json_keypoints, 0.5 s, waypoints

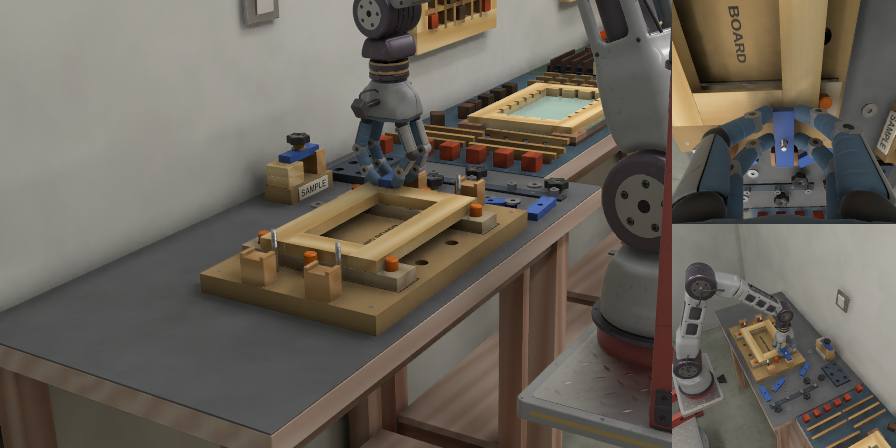R 764 -92 52, 0 -1 -100, 100 0 0, 20, tips 19 -19 146, 18 18 146, -18 18 146, -18 -18 146. Base. Camera -60 1215 531, 55 -77 -34, -82 -57 -5
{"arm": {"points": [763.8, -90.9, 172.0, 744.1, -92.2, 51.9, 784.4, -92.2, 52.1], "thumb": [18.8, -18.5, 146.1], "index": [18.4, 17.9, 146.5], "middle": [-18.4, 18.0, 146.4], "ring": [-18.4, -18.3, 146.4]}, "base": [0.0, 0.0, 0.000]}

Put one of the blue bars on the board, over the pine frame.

{"arm": {"points": [764.4, -93.4, 194.3, 740.2, -93.8, 74.2, 789.3, -95.5, 74.4], "thumb": [18.8, -23.2, 146.2], "index": [18.4, 22.5, 146.6], "middle": [-18.4, 22.6, 146.6], "ring": [-18.4, -22.8, 146.4]}, "base": [0.1, 0.0, 0.000]}
